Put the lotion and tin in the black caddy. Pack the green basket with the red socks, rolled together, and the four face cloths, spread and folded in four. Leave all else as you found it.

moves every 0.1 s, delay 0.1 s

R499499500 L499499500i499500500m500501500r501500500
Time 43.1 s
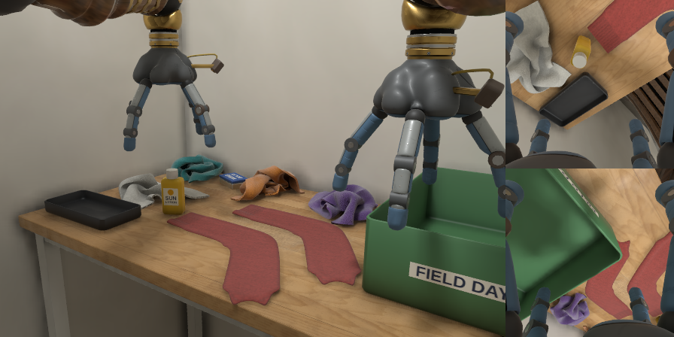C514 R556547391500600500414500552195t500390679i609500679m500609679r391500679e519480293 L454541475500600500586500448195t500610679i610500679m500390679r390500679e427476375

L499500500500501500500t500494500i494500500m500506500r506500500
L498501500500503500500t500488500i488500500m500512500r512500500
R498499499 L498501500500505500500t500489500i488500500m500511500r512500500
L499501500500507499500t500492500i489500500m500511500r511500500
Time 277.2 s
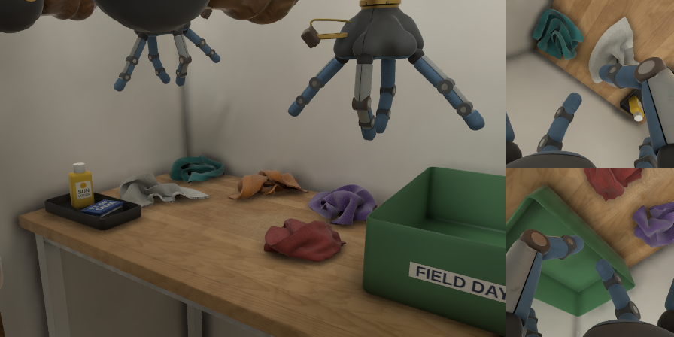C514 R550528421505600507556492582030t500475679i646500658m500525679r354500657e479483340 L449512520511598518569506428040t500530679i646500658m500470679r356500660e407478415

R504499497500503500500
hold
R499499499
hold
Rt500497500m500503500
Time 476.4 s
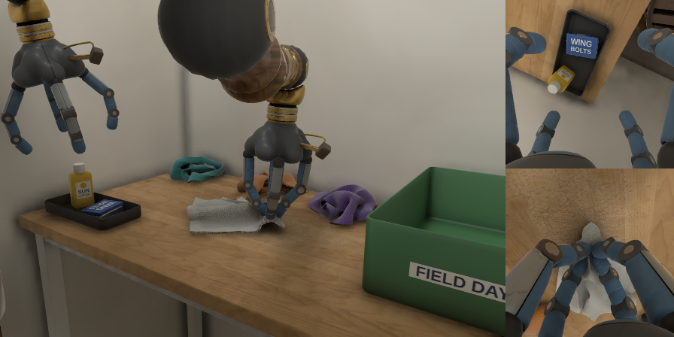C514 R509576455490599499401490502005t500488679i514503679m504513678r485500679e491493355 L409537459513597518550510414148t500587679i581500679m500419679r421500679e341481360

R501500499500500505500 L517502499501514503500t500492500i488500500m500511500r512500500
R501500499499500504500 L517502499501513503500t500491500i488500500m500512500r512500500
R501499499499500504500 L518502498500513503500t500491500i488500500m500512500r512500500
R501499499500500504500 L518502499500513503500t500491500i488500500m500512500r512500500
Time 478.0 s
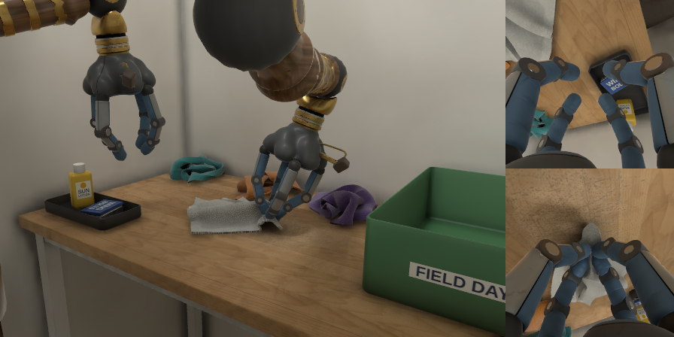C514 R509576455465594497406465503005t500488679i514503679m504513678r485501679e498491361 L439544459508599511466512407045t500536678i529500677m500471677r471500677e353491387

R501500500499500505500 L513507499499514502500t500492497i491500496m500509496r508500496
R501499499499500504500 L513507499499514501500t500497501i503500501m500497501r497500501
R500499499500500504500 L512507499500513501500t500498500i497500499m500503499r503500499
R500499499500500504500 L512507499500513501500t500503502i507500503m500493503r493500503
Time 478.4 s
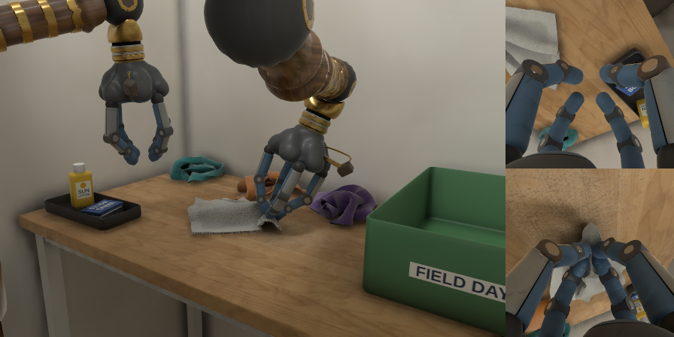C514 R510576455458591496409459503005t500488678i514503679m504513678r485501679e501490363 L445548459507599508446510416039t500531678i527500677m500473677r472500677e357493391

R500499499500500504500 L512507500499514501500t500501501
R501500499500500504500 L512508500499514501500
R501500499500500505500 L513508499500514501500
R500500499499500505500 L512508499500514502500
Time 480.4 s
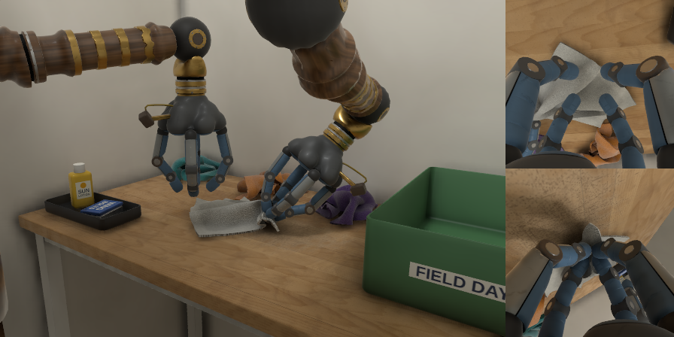C514 R510576455436576494424436504005t500489678i514504679m504513678r485501679e510486372 L469563459500600501400500492046t500533679i533500679m500467679r467500679e381495403

hold
hold
hold
L498500500
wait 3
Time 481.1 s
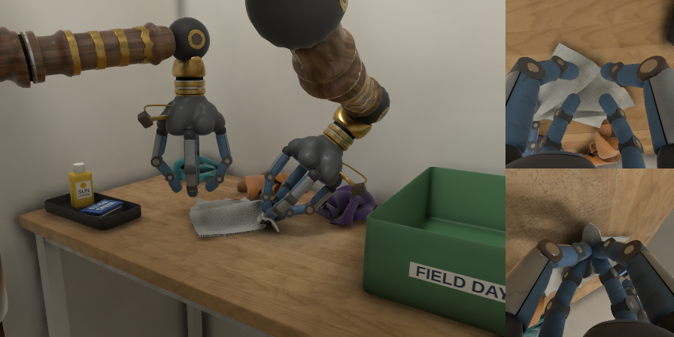C514 R510576455436576494423436504005t500489678i514504679m504513678r485501679e510486372 L469563459500600501400500491046t500533679i533500679m500467679r467500679e380495403

L501501498500499500500
L503504498500498500500
L505507497500497500500
L506509496500496500500
L508510496500495500500
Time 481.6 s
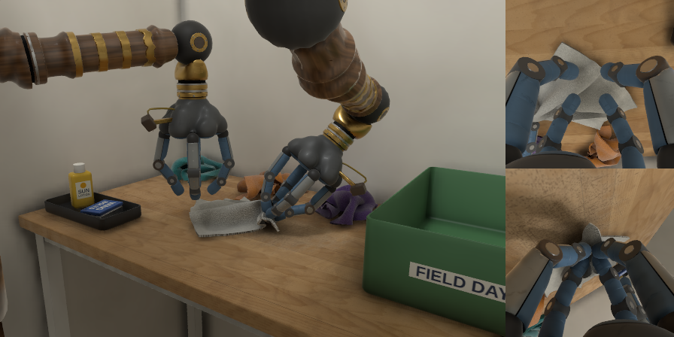C514 R510576455436576494423436504005t500489678i514504679m504513678r485501679e510486372 L470565459500600500401500489046t500533679i533500679m500467679r467500679e382495403

L509511496500494499500
L509511496500494499500
L508511496500494500500
L508511496500495500500
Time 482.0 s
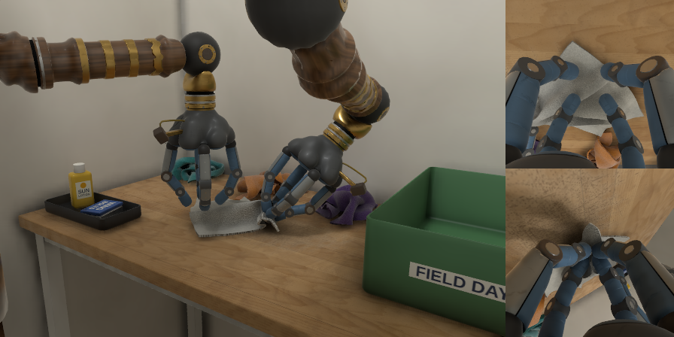C514 R510576455436576494423436504005t500489678i514504679m504513678r485501679e510486372 L474571457500600500402500480046t500533679i533500679m500467679r467500679e384495404

L508512497501495499500
L506513497501496499500
L504513497500497500500
L502512498
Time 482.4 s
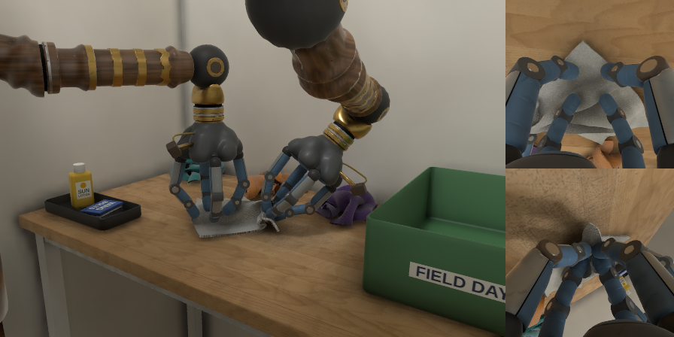C514 R510576455436576494423436504005t500489678i514504679m504513678r485501679e510486372 L478576456500600501404500473046t500533679i533500679m500467679r467500679e387495405

L500511499
L499509500
L499506500
L499504500
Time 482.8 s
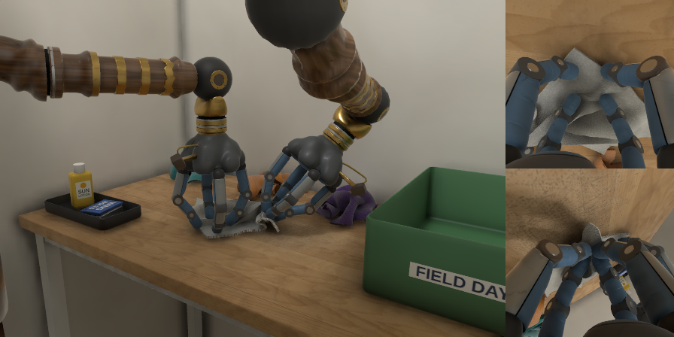C514 R510576455436576494423436504005t500489678i514504679m504513678r485501679e510486372 L479581455499600500404500471046t500533679i533500679m500467679r467500679e389494405

hold
hold
Lm499498501
Lt500497499i498500500m499500501r502500500
L497502499t500494500i495500500m499502501r504500500
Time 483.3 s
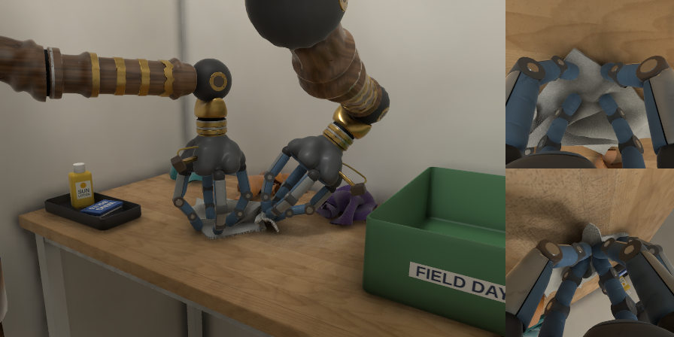C514 R510576455436576494423436504005t500489678i514504679m504513678r485501679e510486372 L479582456500600501404501471044t500533679i533500679m500469678r467500679e389494405

hold
Lt500495500i495500500m500503501r504500500
Lt500495500i495500500m500504500r504500500
Lt500495500i495500500m500499500r504500500
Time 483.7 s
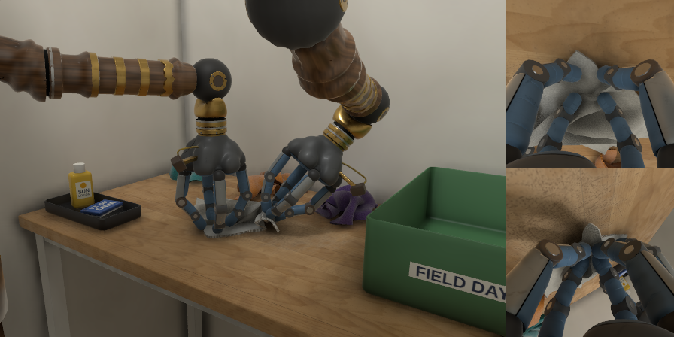C514 R510576455436576494423436504005t500489678i514504679m504513678r485501679e510486372 L479582456501600501404501471036t500526679i527500679m501470679r472500678e389494405

Lt500495500i495500500r504500500
Lt500495500i495500500r504500500
Lt500495500i495500500r504500501
Lt500494500i494500500m499498501r504500500
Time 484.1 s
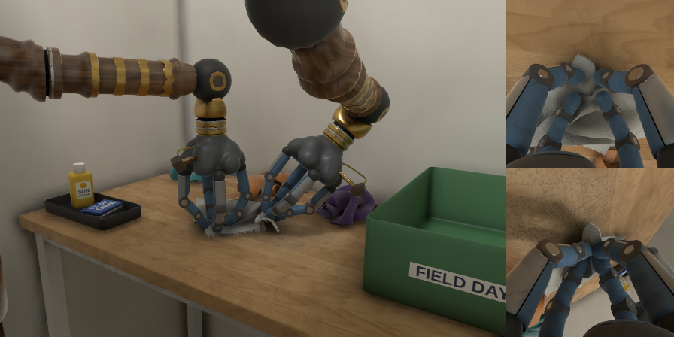C514 R510576455436576494423436504005t500489678i514504679m504513678r485501679e510486372 L479582455501600501404501471030t500520679i522500679m501470678r476500679e389494405

Lt500494500i494500500r505500500
Lt500493500i494500500r506500500
Lt500493499i494500499r506501499
Lt500492499i493500499r502502499
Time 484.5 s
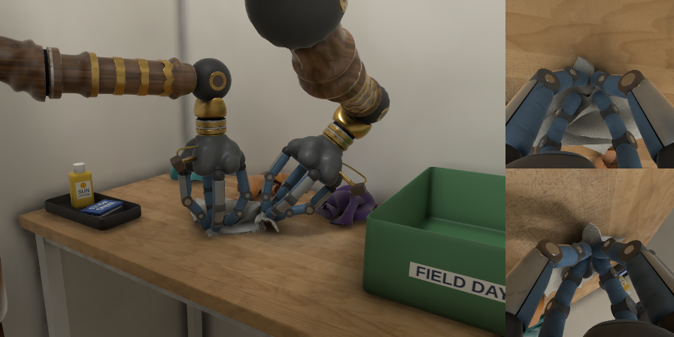C514 R510576455436576494423436504005t500489678i514504679m504513678r485501679e510486372 L479582455500600501404501471026t500514681i516500680m501469678r480498680e389494405

Lt500496498i493500499
Li493500499
Li492500499
Li492500501
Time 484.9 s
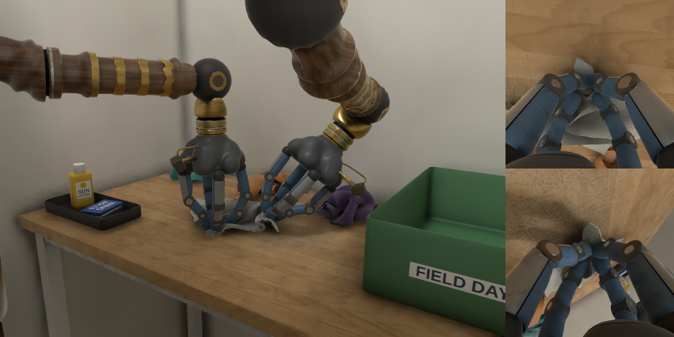C514 R510576455436576494423436504005t500489678i514504679m504513678r485501679e510486372 L479582455500600501404501471023t500512680i511500680m501469678r480498679e389494405

Li491500500
Lt500495498i493500495m500502500r505502498
Lt500491495i490500491m500507497r510502495
Lt500489494i487500489m500510496r513502493
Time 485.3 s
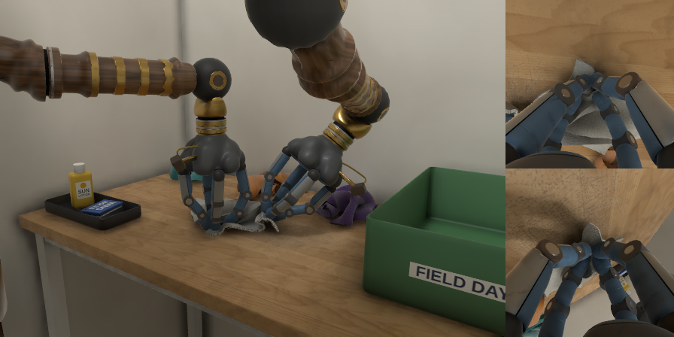C514 R510576455436576494423436504005t500489678i514504679m504513678r485501679e510486372 L479582455500600501404500471023t500512680i508499682m500469678r480498679e389494405

Lt500491495i487501491r512502494
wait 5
Lt500487493i481504488m499510495r519504490
Lt500480487i470504478m499521488r529504482
Lt500478485i467504475m499523486r532504479
Lt500478485
hold
hold
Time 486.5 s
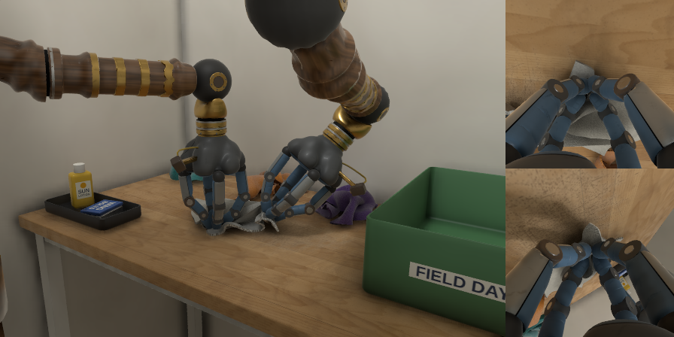C514 R510576455436576494423436504005t500489678i514504679m504513678r485501679e510486372 L479582455500600501404500471010t500508678i506496678m500478674r483496678e389494405

R499497499500501500500 L498500499500500499500
R499496499500501499500 L498498499500501498500
R499496498500502498500 L497495500500502498500
R498495497500502497500 L496492500500503498500
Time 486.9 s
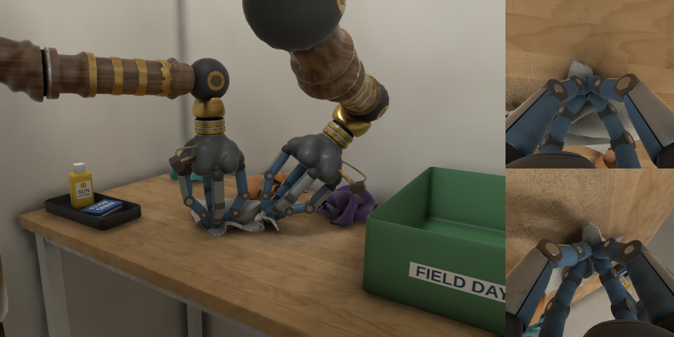C514 R510576455437577495423437505005t500489678i514504679m504513678r485501679e510486371 L479581455502600501404502472008t500508678i506496678m501480674r483496678e388494405

R498493497500502497500 L496491500500504497500m499518489
R498493497500503497500 L497490500501504496500
R498494496501503497500 L497490501501504496500
R498494497501503497500 L497490501500504496500
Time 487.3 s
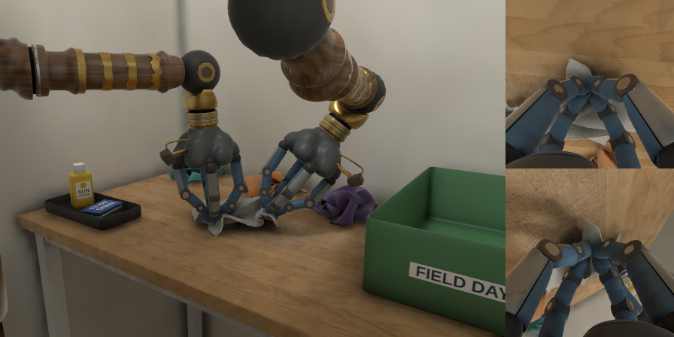C514 R510573454440580498420441508005t500489678i514503679m504513678r485501679e506488366 L478577456507600501403507478006t500507678i505495678m501482673r483495678e383495403

R497494497500503497500 L497491502500504496500
R498494497500502497500 L496492502500505496500
R498495497500502497500 L496492502500505496500
R498494497500503496500 L496492502500504496500
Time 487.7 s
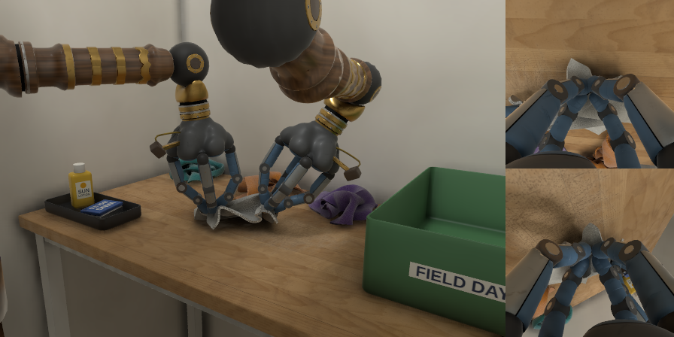C514 R509571453445583501417445511005t500489678i514503679m504513678r485501679e502490362 L477574457513599501402513485005t500507678i505495678m500482673r483495678e379495402

R497494497501503496500 L495492503500504496500
R498493497501503497500 L495492503499504496500
R498494497500502497500 L496492503499504496500
R498494497500502497500 L496492503500505496500
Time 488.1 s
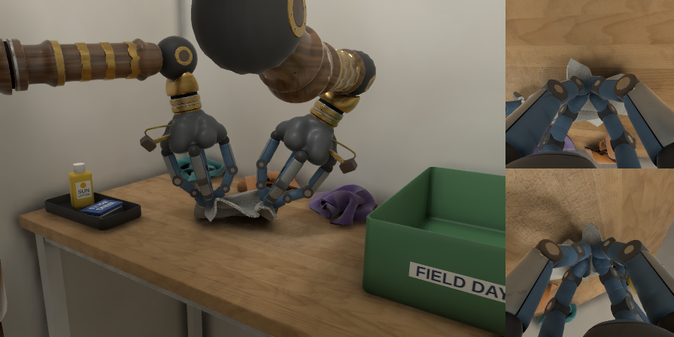C514 R509568452449586504415449514005t500489678i514503679m504513678r485501679e498492357 L475570458518598499402518490005t500507678i505495678m500482673r483496678e376495401

R498494497500503497500 L495492503500505496500
R498494497500503496500 L495493502500504496500
R498494497501503496500 L495493502500504496500
R498494497501503497500 L496492503499504496500
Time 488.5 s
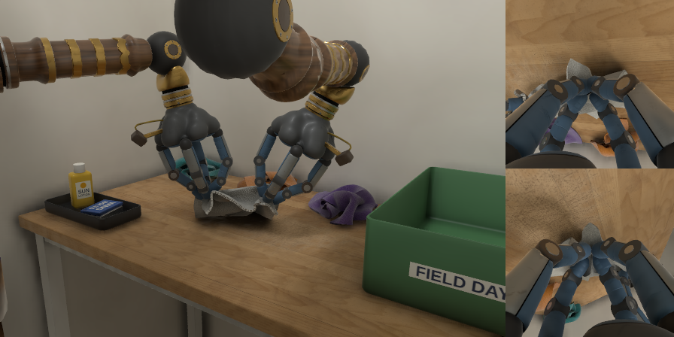C514 R509566451455589506413454517004t500489678i514503679m504513678r485501679e494493354 L474567460525597497403525498005t500507678i505495678m500482673r483496678e372495400

R498494497500502497500 L496493503499504497500
R499495498500502497500 L497494502500504497500
R499497498500502498500 L497495502500503497500
R498497498500501499500 L498496501500502498500
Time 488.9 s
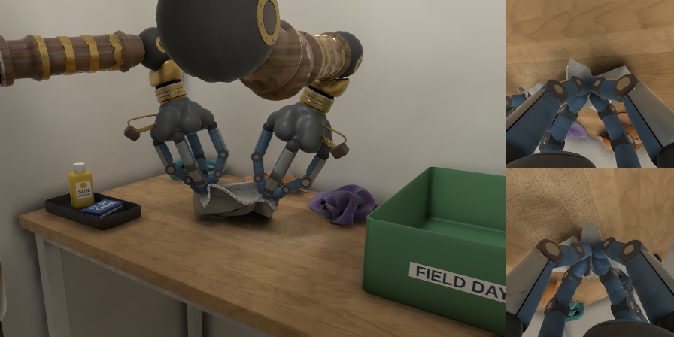C514 R508564450459591508412458520004t500489678i514503679m504513678r485501679e491494351 L473564461529595495405529503005t500507678i505495678m500482673r483496678e371495399

R499498498500501499500
L499499499e499500504
hold
hold
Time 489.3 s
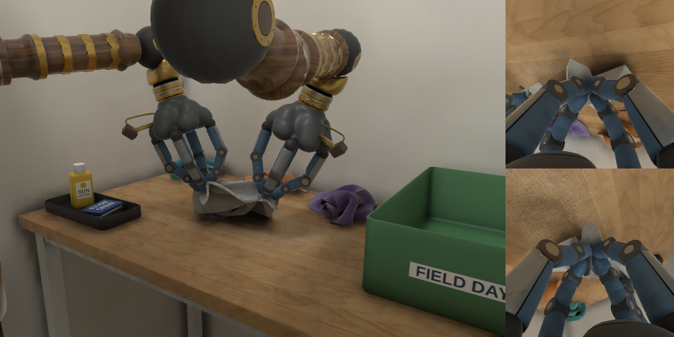C514 R508563450460591509411459521004t500489678i514503679m504513678r485501679e490494350 L472563461530595495405530505005t500507678i505495678m500482673r483496678e369495400

hold
R499499499
R499497499 L500497499
R499491499e502492500 L500491499e502492501
R500483499e502483501 L499484499e502483501
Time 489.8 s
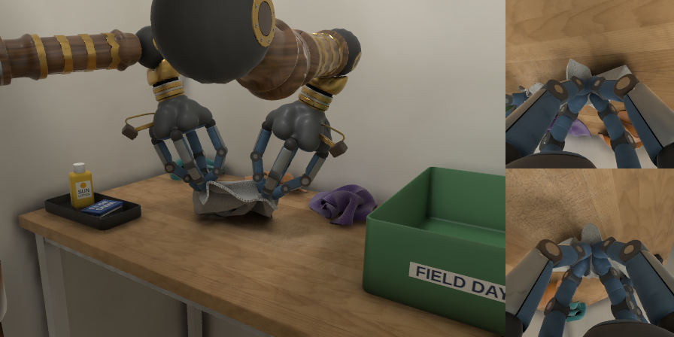C514 R508563450460591509411459521004t500489678i514503679m504513678r485501679e490494350 L472563461530595495405530504005t500507678i505495678m500482673r483496678e369495400

R500477500e501479501 L499477499e502479500
R498475499e501480501 L499475499e502480501
R500477499e501480501 L499477499e502481501
R500480500e501480501 L500480499e502481501
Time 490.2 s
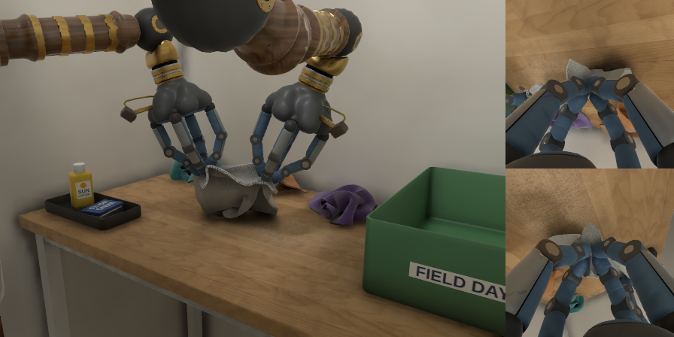C514 R508554450460591509411459521004t500489678i514503679m504513678r485501679e490486350 L472554461530595495405531504005t500507678i505495678m500482673r483496678e369486400

R499480500e502480501 L500480500e502481501
R500481499e501480501 L500481500e502480501
R500486499e501480501 L499486499e502480501
R499493499e501488501 L499493499e502488500
